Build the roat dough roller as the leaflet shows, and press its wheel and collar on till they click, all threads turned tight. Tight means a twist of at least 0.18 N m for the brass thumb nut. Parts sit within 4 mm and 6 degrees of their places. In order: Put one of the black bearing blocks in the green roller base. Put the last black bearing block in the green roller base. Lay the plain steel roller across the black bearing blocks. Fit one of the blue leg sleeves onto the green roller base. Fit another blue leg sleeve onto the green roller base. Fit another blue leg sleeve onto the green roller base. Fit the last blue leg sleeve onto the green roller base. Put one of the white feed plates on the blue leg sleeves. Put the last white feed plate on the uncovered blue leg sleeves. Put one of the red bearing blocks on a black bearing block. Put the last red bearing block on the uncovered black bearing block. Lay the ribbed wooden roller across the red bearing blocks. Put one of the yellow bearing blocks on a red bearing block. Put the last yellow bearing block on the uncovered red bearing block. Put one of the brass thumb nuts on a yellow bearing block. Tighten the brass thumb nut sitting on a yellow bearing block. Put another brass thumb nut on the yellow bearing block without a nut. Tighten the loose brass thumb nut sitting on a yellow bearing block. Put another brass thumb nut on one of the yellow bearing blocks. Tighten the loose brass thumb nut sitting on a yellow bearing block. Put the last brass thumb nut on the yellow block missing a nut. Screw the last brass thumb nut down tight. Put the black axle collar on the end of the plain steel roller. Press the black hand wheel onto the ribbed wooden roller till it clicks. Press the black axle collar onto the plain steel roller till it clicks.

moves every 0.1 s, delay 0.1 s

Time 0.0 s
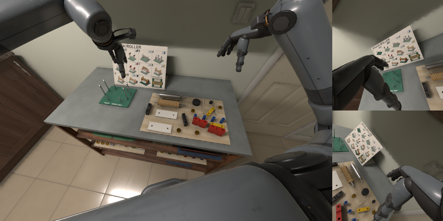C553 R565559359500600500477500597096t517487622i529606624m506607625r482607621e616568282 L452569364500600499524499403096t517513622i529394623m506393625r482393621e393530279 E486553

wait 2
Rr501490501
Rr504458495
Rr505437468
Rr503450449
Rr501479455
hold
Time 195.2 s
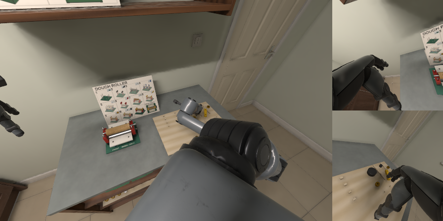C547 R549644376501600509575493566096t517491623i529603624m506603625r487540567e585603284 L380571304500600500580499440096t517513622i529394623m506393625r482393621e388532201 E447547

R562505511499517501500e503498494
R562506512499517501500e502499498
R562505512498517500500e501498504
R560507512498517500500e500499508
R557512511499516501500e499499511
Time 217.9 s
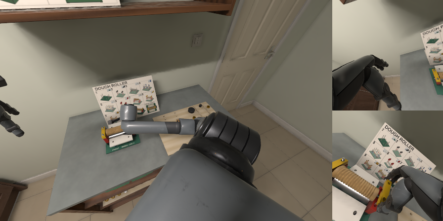C547 R443640362495600506467493594074t517503624i528593625m506593624r486543556e543609325 L380571304500600499580499440096t517513622i529394623m506393625r482393621e388532201 E447547

R500507500
R500507500
hold
R500501499
hold
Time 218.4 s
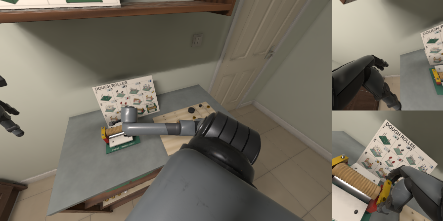C547 R443643362495600506467493594074t517503624i528593625m506593624r486543556e543609324 L380571304500600499580499440096t517513622i529394623m506393625r482393621e388532201 E447547

hold
R500505500
R500509500
R500507500
hold
hold
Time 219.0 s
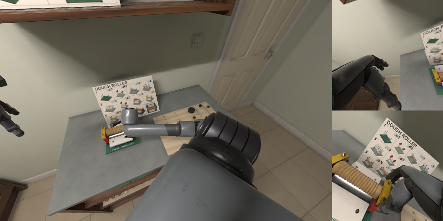C547 R443646362495600506467493594074t517503624i528593625m506593624r486543556e543610323 L380571304500600499580499440096t517513622i529394623m506393625r482393621e388532201 E447547

hold
R500504500
R500509500
R500509500t502529498
R500505500
hold
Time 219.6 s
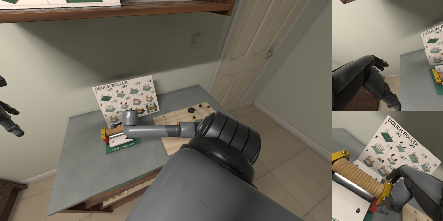C547 R443649362495600506467493594074t517503624i528593625m506593624r486543556e543611323 L380571304500600499580499440096t517513622i529394623m506393625r482393621e388532201 E447547

R501501499
hold
R500501500
Rt501522499i499488501m500490500
Rt500508500i500496500m500497500
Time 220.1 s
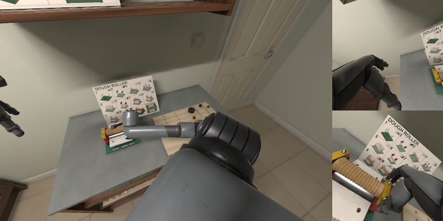C547 R443649362495600506467493594074t517503624i528593625m506593624r486543556e543611323 L380571304500600499580499440096t517513622i529394623m506393625r482393621e388532201 E447547

Rt500499500i500501500m500501500
Rt500499500i500501500m500501500
Rt500499500i500502500m500502500
Rt500499500i500502500m500502500
Rt501494500i500505500m500505500r500499502
Rt501492500i501506500m500506500r500499505
Ri500502500m500503500r500499505
Rt500498500r500499505
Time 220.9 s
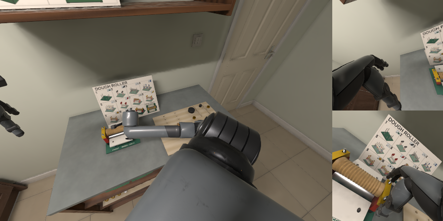C547 R443649362495600506467493594089t517495623i529601624m506600624r487542559e543611322 L380571304500600499580499440096t517513622i529394623m506393625r482393621e388532201 E447547

Rr500499505
Rr500499504
Rr500499503
hold
hold
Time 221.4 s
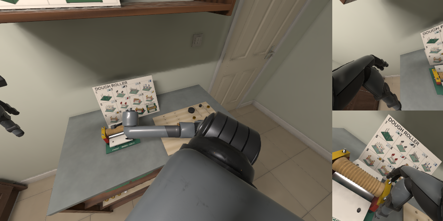C547 R443649362495600506467493594091t517493623i528600624m506601624r487540566e543611322 L380571304500600499580499440096t517513622i529394623m506393625r482393621e388532201 E447547

R500492500
R500485500
R500488500
hold
hold
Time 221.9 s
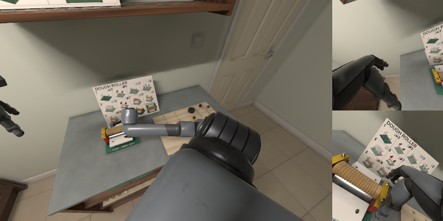C547 R443645362495600506467493594091t517493623i528600624m506601624r487540567e543610323 L380571304500600499580499440096t517513622i529394623m506393625r482393621e388532201 E447547

hold
R508481503t500507500i499493500m500494500e507493506
R519465508499502500500t500513500i499488500m500488500e514489509
R536474515499504500500t500512500i499488500m500488500
R551493521499506499500t500512500i499488500m500488500
R559503525499507499500t500513500i499487500m500488500
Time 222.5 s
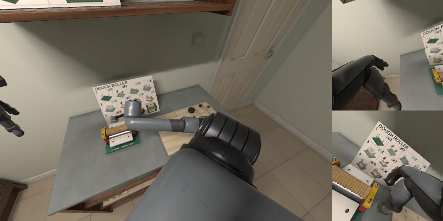C547 R452636365495600505470494595069t517504624i527589625m506590624r487540567e550607325 L380571304500600499580499440096t517513622i529394623m506393625r482393621e388532201 E447547

R560506526499507500500t500513500i499488500m500488500
R559506525500507500500t500501500i500499500m500499500
R559506525500507499500t500509499i500496499m500496499r500500498e538482482
R559506525499507499500t500502500i500497500m500496500r500501500
R559507525499507499500t500503500r500500501
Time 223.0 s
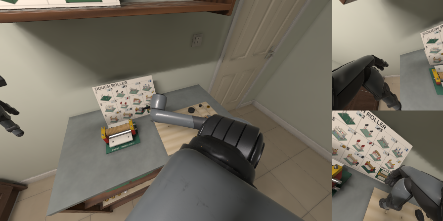C547 R484638379496600504482495598044t517517624i526576624m506579624r487540566e573599316 L380571304500600499580499440096t517513622i529394623m506393625r482393621e388532201 E447547

R559507525500507499500t500502500i500499500m500499500r500500501
R559507526500507499500t501513498i500494499m500495499r500500498
R559507525499507499500t500503500i500498500m500498500r500500499e518487484
R559507525499507499500t500497501i500501501m500500501r500500501e516487487
R559506525500507499500e512490489
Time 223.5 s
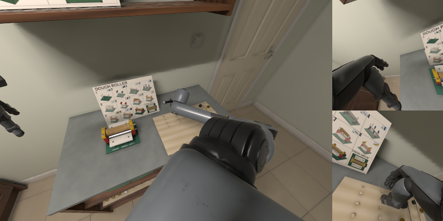C547 R517642392498600503495497600027t517527623i526570624m506572624r487540565e586592305 L380572304500600499580499440096t517513622i529394623m506393625r482393621e388532201 E447547

R559506525500507499500t500496500i500502500r500500501e509492491
R558506525500507499500e507492495
R559507525500507499500e505492499
R559507525499507499500
R559506525499507499500
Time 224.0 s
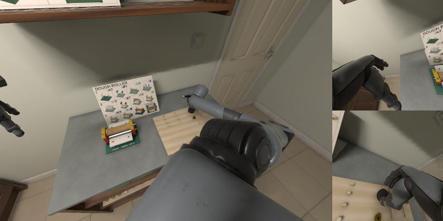C547 R549646406499600502508498600036t517520623i526573625m506573625r487540567e591587301 L380572304500600499580499440096t517513622i529394623m506393625r482393621e388532201 E447547

R559506525500507500500
R558507525500507500500
R557509525500507499500
R554513523500506499500
R540525517500505499500
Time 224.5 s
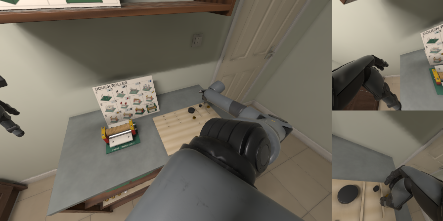C547 R584651420499600500522501598036t517520623i526573625m506573625r487540567e589584309 L380572304500600500580499440096t517513622i529394623m506393625r482393621e388532201 E447547

R524535511500503499500
R511532505
R502521501
R499511499
R499505499e499500501
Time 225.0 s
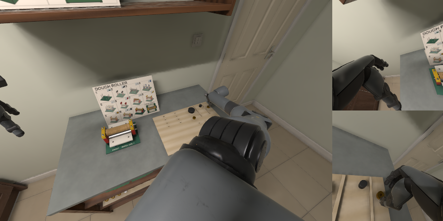C547 R594664424499600499525501597036t517520623i526573625m506573625r487540567e582589314 L380572304500600499580499440096t517513622i529394623m506393625r482393621e388532200 E447547

hold
hold
hold
R500506498
R500511496
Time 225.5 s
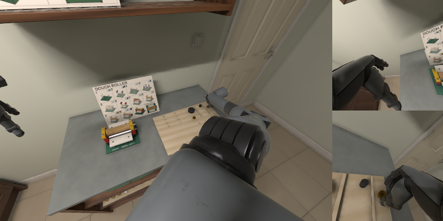C547 R593666424500600499525501597036t517520623i526573625m506573625r487540567e582589315 L380572304500600499580499440096t517513622i529394623m506393625r482393621e388532201 E447547

R500514497
R500514499
R500511499
R500507500
R500504500
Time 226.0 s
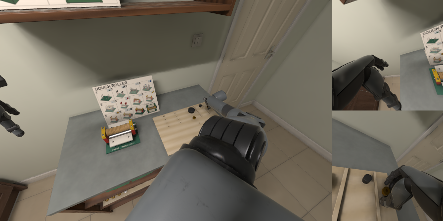C547 R593672422499600499525501597036t517520623i526573625m506573625r487540567e579592316 L380572304500600499580499440096t517513622i529394623m506393625r482393621e388532201 E447547

hold
R500501499500501500500
R500501500
hold
R500501500500500500500t500503500i500498500m500497500
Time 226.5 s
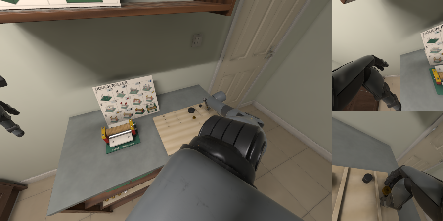C547 R594673423500600499526501597036t517520623i526573625m506573625r487540567e579593316 L380572304500600499580499440096t517513622i529394623m506393625r482393621e388532201 E447547

Rt500509500i499492500m500492500
Rt500512500i499489500m500488500
Rt500512500i499489500m500489500
Rt500504500i500495500m500494500
Rt501504498i500498499m500498498
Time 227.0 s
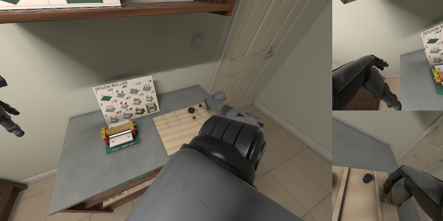C547 R593673423500600499525501597019t517528624i525563625m506562626r487540567e579593316 L380572304500600500580499440096t517513622i529394623m506393625r482393621e388532201 E447547

Rt502515495i500494497m500494496r500500497
Rt503524491i499490496m500490495
Rt503526491i499489496m500490495r500500497
Ri499488496m500489495r500500497
Rt502524492i499487496r500500497
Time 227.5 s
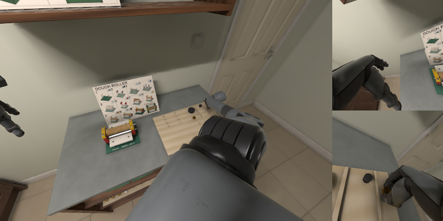C547 R593673423500600499526501597016t517530623i525563624m506561624r487540563e579593316 L380572304500600499580499440096t517513622i529394623m506393625r482393621e388532201 E447547

Rr500500497
Rr500500497
R500500500
R500493500r500501497
R499482500t502521493i499489496m500491496
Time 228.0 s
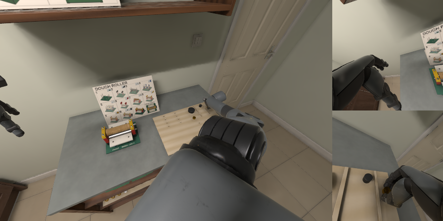C547 R593673422500600499526501597016t517530623i525563624m506561624r487540559e579593316 L380572304500600499580499440096t517513622i529394623m506393625r482393621e388532201 E447547

R499466500t502516495i499491497m500493497
R496455499r500501499
R481456493500496500500t502518494i499490497m500492497
R464463487500490500500t502520494i499489497m500491497r500501499
R451477482499487500500t502523492i499487496m500490496
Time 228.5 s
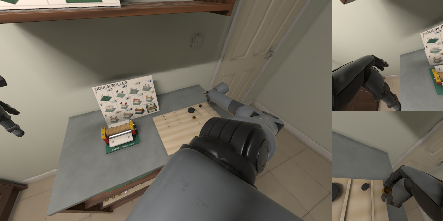C547 R588653421500600500521500598016t517530623i525563625m506562624r487542557e587585310 L380571304500600499580499440096t517513622i529394623m506393625r482393621e388532201 E447547

R443488479499485500500t502523492i499486495m500489495e510492488
R439493478500484500500e507494491
R438495478500483500500t503523492
R439495478499484501500
R439494478499484501500
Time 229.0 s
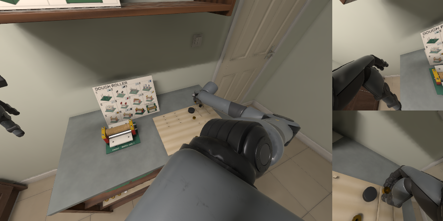C547 R557647410502600501493499600016t516530623i525563624m506562624r486543556e593582304 L380572304500600499580499440096t517513622i529394623m506393625r482393621e388532201 E447547

R439494478500484501500
R439494478500484501500
R440494478499484500500e495496514
R440493478499484500500e493495518
R440494478500484501500
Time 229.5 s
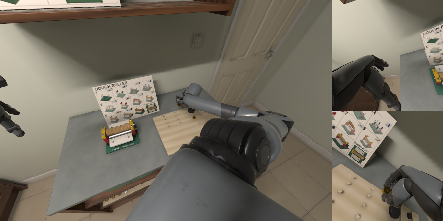C547 R520643398501600500461500592016t516530623i525563624m506562624r486543556e590581310 L380572304500600499580499440096t517513622i529394623m506393625r482393621e388532201 E447547

R440494478500484501500
R439493478499484500500t503521493i499488496m500490496
R440493478499484500500t503524492i499487496m500489496
R440493478500484501500
R440493478500484501500
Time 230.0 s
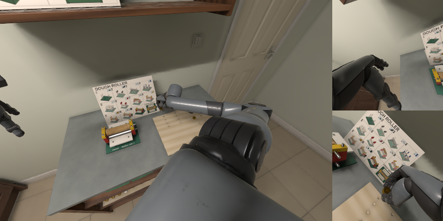C547 R490640387501600500437500578016t517530623i525563625m506562625r486543556e583582319 L380572304500600499580499440096t517513622i529394623m506393625r482393621e388532201 E447547

R440493478500484501500t503523492i499486495m500489495e470503528
R440493478500484501500e466504527
R440493478499484500500e462510523
R440493479499484500500e458513520
R445497480500485501500e459513515
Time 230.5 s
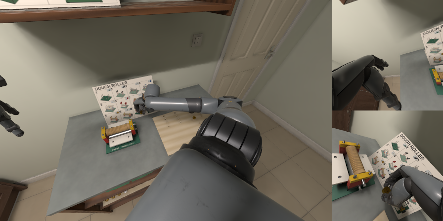C547 R457636375501600500417501556016t517530623i525563625m506562625r486543556e565585334 L380571304500600499580499440096t517513622i529394623m506393625r482393621e388532201 E447547

R453501482500487501500
R472507489500493501500
R489511496500497501500
R498509499t503520493i499488496m500490496
R500504500t502515496i499490497m500492497
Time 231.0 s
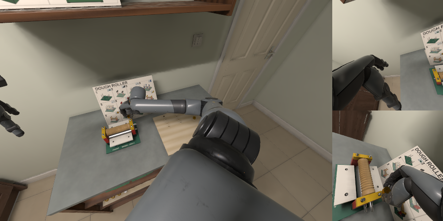C547 R440639369501600500409501542016t517530623i525563625m506562625r486543556e550591338 L380572304500600499580499440096t517513622i529394623m506393625r482393621e388532201 E447547

R501502500
Rt501516495
Rm500493497
R500499500
hold
hold
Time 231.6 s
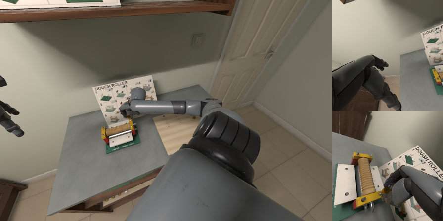C547 R440640369500600500409500542017t517529623i525563625m506562625r486543556e550592338 L380571304500600499580499440096t517513622i529394623m506393625r482393621e388532201 E447547

hold
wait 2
R500500499498500501500
R501500498496500501500
R501500498495500501500
R501500498495500501500
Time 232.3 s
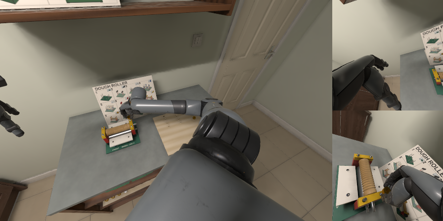C547 R440640368499600496409501542017t517529623i525563625m506562625r486543556e550592338 L380571304500600499580499440096t517513622i529394623m506393625r482393621e388532201 E447547

R501502498497500501500
R500504499
R500505499
R500505500
R500507500
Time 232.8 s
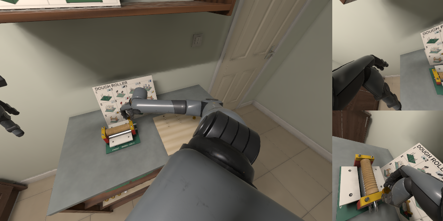C547 R440642368498600493409501542017t517529623i525563625m506562625r486543556e550592337 L380571304500600499580499440096t517513622i529394623m506393625r482393621e388532201 E447547

R500507500
R500506500t502518494m500493497
Rt503521493i499489496m500492497
Rt503523492i499487496m500491497
Rt503524491i499487495m500491496
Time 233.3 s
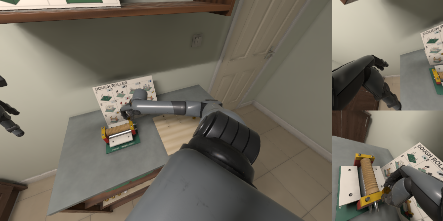C547 R439643368498600493409501541016t517529623i525562624m506561624r486543556e549593338 L380571304500600500580500440096t517513622i529394623m506393625r482393621e388532201 E447547

R501504500
R501499500m500491497
R501495500
R500495500
R500496500t502519494i499488496m500492496
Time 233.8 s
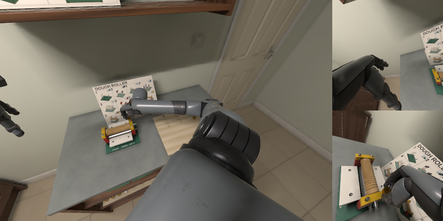C547 R440642368498600493409501542016t517530623i525563624m506561624r486543556e550592337 L380572304500600499580499440096t517513622i529394623m506393625r482393621e388532201 E447547

hold
hold
Rm500492497
Rt501516495i499490497m500494498
hold
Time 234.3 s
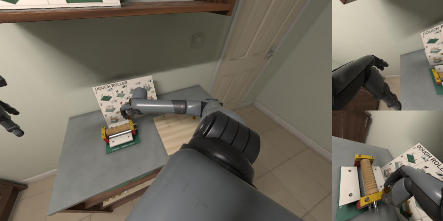C547 R440641368498600493409501542016t517530623i525563624m506561624r486543556e550592337 L380571304500600499580499440096t517513622i529394623m506393625r482393621e388532201 E447547

hold
Rm500493497
hold
hold
R501500500500500502500
R502500500501500504500
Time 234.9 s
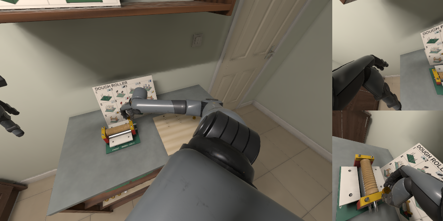C547 R440641368498600493409501542016t516530623i525563624m506562624r486543556e550592337 L380571304500600499580499440096t517513622i529394623m506393625r482393621e388532201 E447547

R502499499502500505500
R502500499502500505500
R501502499
R500504500
R499506500
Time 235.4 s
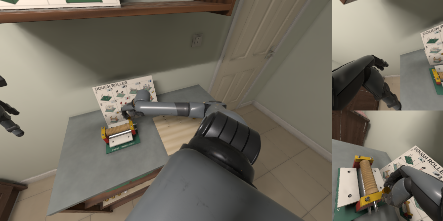C547 R440642368491599495409494541016t516530623i525563624m506562624r486543556e553593335 L380571304500600499580499440096t517513622i529394623m506393625r482393621e388532201 E447547

R500507500
R501505500
R501505500t503519494i499489496m500493497
Rt503521494i499487496m500491497
Rt503524492i499486495m500490496
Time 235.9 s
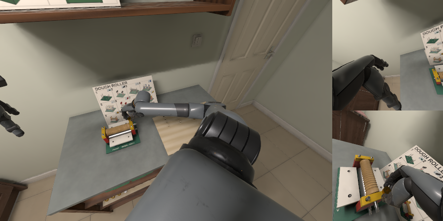C547 R440643368490599496409493541016t517529623i525563624m506561624r486543556e553594335 L380571304500600500580500440096t517513622i529394623m506393625r482393621e388532201 E447547

R501504500m500491497
R501499500
R501495500
R500495500t503521493i499488496m500492497
R500496500t502516495i499490497m500494498
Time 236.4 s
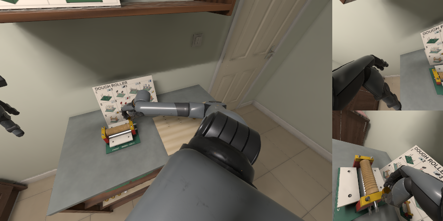C547 R440642368491599495409494541016t516530623i525563624m506561624r486543556e554593335 L380572304500600499580499440096t517513622i529394623m506393625r482393621e388532201 E447547

hold
hold
hold
hold
hold
hold
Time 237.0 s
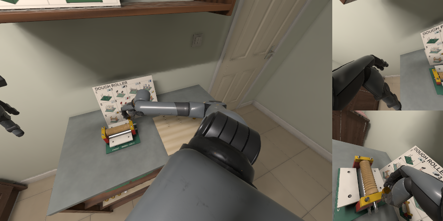C547 R440641368491599495409494541016t516530623i525563625m506562625r486543556e554593335 L380571304500600499580499440096t517513622i529394623m506393625r482393621e388532201 E447547

hold
R499502501501500501500
R499504502
R500507501
R500507500
R500505500
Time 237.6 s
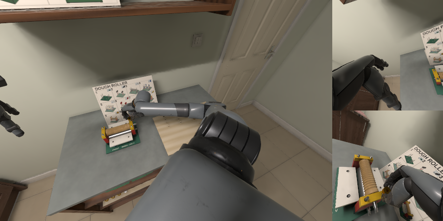C547 R440644368490599496409493541016t516530623i525563625m506562625r486543556e553594335 L380571304500600499580499440096t517513622i529394623m506393625r482393621e388532201 E447547

hold
hold
Rm500493497
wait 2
R500500500t503518495i499488496m500492497
Rt503521493i499487495m500491496
Rt503523492i499485495m500490495
Rt502516495i499489496m500493497
R500500500
R500500500501501500500t502515496i499490497m500494498
R500500500501503500500
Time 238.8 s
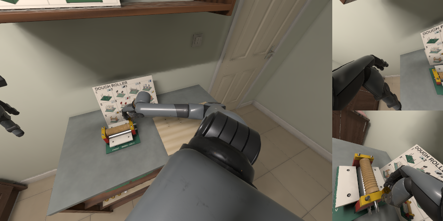C547 R440645368490599496409493541016t517529623i525563624m506561624r486543556e553595335 L380571304500600499580499440096t517513622i529394623m506393625r482393621e388532201 E447547

R500500500500508500500t502514496m500495498
R500501500499523500500i499491497
R500501499500539501500
R500500499500546501500e477536472
R500500500500547500500t502516495i499489496m500493497
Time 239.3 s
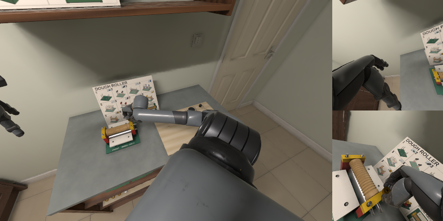C547 R440645368489599499428493569017t517529623i525563625m506561625r486543556e550604328 L380571304500600499580499440096t517513622i529394623m506393625r482393621e388532201 E447547

R500501500500548500500t502518495i499488496
R499500500500548500500t502519494m500492497e453520483
R499500500500547499500
R499500500500544499500
R500500500501528499500
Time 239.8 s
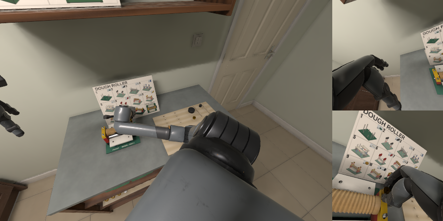C547 R441645368492599507509494599016t516529623i525563624m506561624r486543556e529616317 L380571304500600499580499440096t517513622i529394623m506393625r482393621e388532201 E447547

R500500500501510499500
hold
Rt503512497i499492497m500495498
hold
Rt502515496i499490497
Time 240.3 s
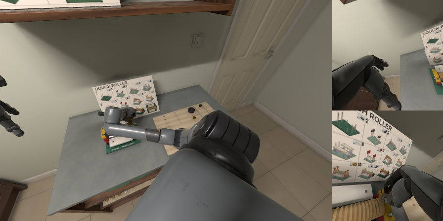C547 R440645368495599509533493594016t516529623i525563624m506561625r486543556e520617315 L380571304500600499580499440096t517513622i529394623m506393625r482393621e388532201 E447547

R500500500497499498500t501508498i500495499m500497499
R499499500493496496500t499500500i500499500m500499500
R499499500493483495500t500499500i500501500m500501500
R500500500496464497500t500498500i500501500m500501500e532494515
R501500499499451499500t500498500i500502500m500502500
